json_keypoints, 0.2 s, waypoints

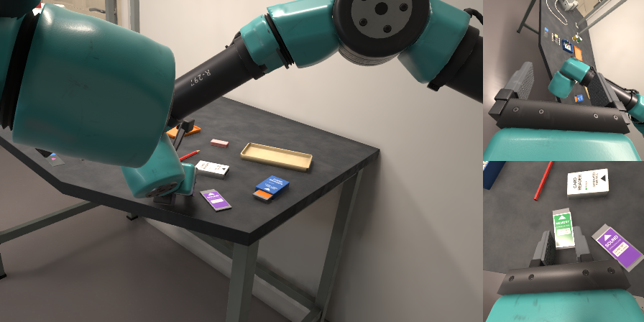R 679 140 22, 58 -58 -58, -71 -71 0, 33. L 509 363 265, 93 -21 -30, 0 -83 56, 94. Camera 105 485 391, 68 -60 -42, -63 -77 10
{"right": {"points": [609.1, 209.5, 91.6, 697.2, 158.9, 22.5, 659.8, 121.5, 22.4]}, "left": {"points": [397.6, 388.6, 301.2, 508.9, 316.1, 296.9, 509.3, 410.2, 232.6]}}

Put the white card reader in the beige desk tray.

{"right": {"points": [608.2, 209.0, 103.1, 692.6, 154.7, 34.0, 662.6, 124.7, 33.9]}}
